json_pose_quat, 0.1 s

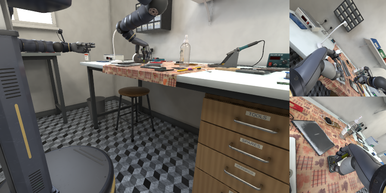R 555 -158 816, 11 -9 -99, 68 -72 14, 23, tips 15 28 124, 23 66 126, 6 66 125, -10 39 65, -21 39 59. L 470 229 905, 29 -96 0, -96 -29 0, 35, tips 15 -22 124, 24 -72 125, 6 -72 125, -10 -40 66, -22 -39 59. Base. Camera -283 -670 856, 82 49 -29, 52 -86 0
{"right": {"position": [0.555, -0.158, 0.816], "rotation": [0.061, 0.926, 0.371, 0.033], "gripper": 0.023, "thumb": [0.015, 0.028, 0.124], "index": [0.023, 0.066, 0.126], "middle": [0.006, 0.066, 0.125], "ring": [-0.010, 0.039, 0.065], "little": [-0.021, 0.039, 0.059]}, "left": {"position": [0.470, 0.229, 0.905], "rotation": [0.420, 0.568, -0.422, 0.569], "gripper": 0.035, "thumb": [0.015, -0.022, 0.124], "index": [0.024, -0.072, 0.125], "middle": [0.006, -0.072, 0.125], "ring": [-0.010, -0.040, 0.066], "little": [-0.022, -0.039, 0.059]}, "base": [0.000, 0.000, 0.000]}

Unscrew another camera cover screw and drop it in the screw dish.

{"right": {"position": [0.555, -0.157, 0.811], "rotation": [0.063, 0.959, 0.274, 0.021], "ring": [-0.010, 0.040, 0.066]}, "left": {"position": [0.471, 0.229, 0.904], "rotation": [0.420, 0.568, -0.421, 0.569], "thumb": [0.016, -0.022, 0.124], "index": [0.024, -0.071, 0.125], "little": [-0.021, -0.039, 0.059]}}
